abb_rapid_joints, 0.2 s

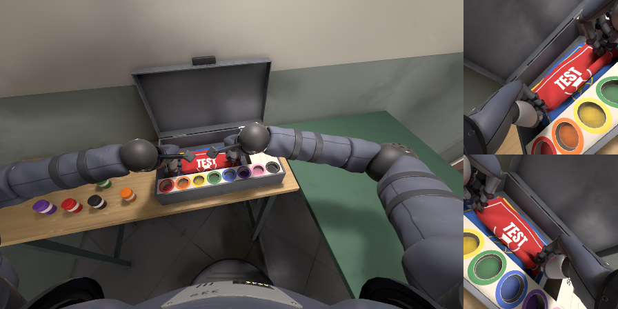R joints 67 27 -82 112 40 -78 62, 488 -2 57, -5 -1 -100, 92 39 -5, 0, tips 12 47 123, 23 53 126, 3 56 126, -13 47 122, -28 49 109. L joints 63 57 -81 131 38 -80 77, 450 187 56, -5 -1 -100, -100 -1 5, 0, tips 15 -39 124, 21 -52 126, 4 -49 124, -12 -47 122, -28 -49 109. Torso joints 691. Base. Head 0 52. Camera 125 0 555, 62 0 -79, 0 -100 0
T_ROB_R: MoveAbsJ [66.8,27.2,-81.5,112.4,40.4,-78.0,61.9], vmax, fine, tool0;
T_ROB_R: g_MoveTo 0.0;
T_ROB_R: Set_thumb [11.6,46.7,123.0];
T_ROB_R: Set_index [23.5,52.7,125.6];
T_ROB_R: Set_middle [2.7,56.5,126.5];
T_ROB_R: Set_ring [-12.6,46.9,121.5];
T_ROB_R: Set_little [-27.9,49.1,109.3];
T_ROB_L: MoveAbsJ [63.4,57.5,-80.7,131.1,37.6,-79.7,76.8], vmax, fine, tool0;
T_ROB_L: g_MoveTo 0.0;
T_ROB_L: Set_thumb [15.4,-39.2,124.3];
T_ROB_L: Set_index [21.3,-51.9,126.1];
T_ROB_L: Set_middle [3.5,-48.6,124.1];
T_ROB_L: Set_ring [-12.3,-46.5,121.9];
T_ROB_L: Set_little [-28.0,-48.7,109.4];
Set_torso [690.7];
Set_base [0.0,0.0,0.0];
Set_head [0.0,52.0];

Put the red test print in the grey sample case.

T_ROB_R: MoveAbsJ [66.8,27.3,-81.5,112.4,40.4,-77.9,61.8], vmax, fine, tool0;
T_ROB_R: Set_thumb [17.6,66.2,112.5];
T_ROB_R: Set_index [20.0,41.2,119.6];
T_ROB_R: Set_middle [4.3,48.5,121.5];
T_ROB_R: Set_ring [-12.6,51.9,122.0];
T_ROB_R: Set_little [-28.3,53.1,109.3];
T_ROB_L: MoveAbsJ [63.4,57.5,-80.7,131.1,37.7,-79.7,76.7], vmax, fine, tool0;
T_ROB_L: Set_thumb [18.4,-63.2,112.3];
T_ROB_L: Set_index [19.8,-38.4,119.6];
T_ROB_L: Set_middle [4.5,-47.1,122.1];
T_ROB_L: Set_ring [-12.8,-51.0,121.9];
T_ROB_L: Set_little [-28.5,-52.7,109.4];
Set_head [-0.2,52.0];
